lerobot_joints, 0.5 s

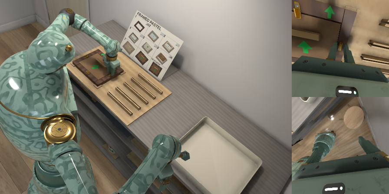R joints 96 85 -67 113 156 -143 86, 362 -438 281, 0 1 -100, 1 -100 -1, 110. L joints 97 66 -111 111 106 -84 -86, 419 341 53, 0 1 -100, 40 -92 -1, 22. Torso joints 344. Base. Camera 85 -730 1162, 33 56 -76, 92 -36 13
{"right_j1.pos": 95.8, "right_j2.pos": 84.9, "right_j3.pos": -66.7, "right_j4.pos": 113.4, "right_j5.pos": 156.0, "right_j6.pos": -142.8, "right_j7.pos": 85.8, "right_grip.pos": 100, "left_j1.pos": 96.7, "left_j2.pos": 66.1, "left_j3.pos": -111.4, "left_j4.pos": 111.3, "left_j5.pos": 105.8, "left_j6.pos": -83.5, "left_j7.pos": -85.7, "left_grip.pos": 20, "t1.pos": 343.5, "forward.pos": 0.0, "left.pos": 0.0, "turn_left.pos": 0.0}

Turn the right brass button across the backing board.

{"right_j1.pos": 95.8, "right_j2.pos": 85.0, "right_j3.pos": -66.7, "right_j4.pos": 113.4, "right_j5.pos": 156.0, "right_j6.pos": -142.8, "right_j7.pos": 85.8, "right_grip.pos": 100, "left_j1.pos": 96.3, "left_j2.pos": 66.1, "left_j3.pos": -111.5, "left_j4.pos": 111.3, "left_j5.pos": 105.3, "left_j6.pos": -83.1, "left_j7.pos": -85.6, "left_grip.pos": 0, "t1.pos": 343.5, "forward.pos": 0.0, "left.pos": 0.1, "turn_left.pos": 0.0}
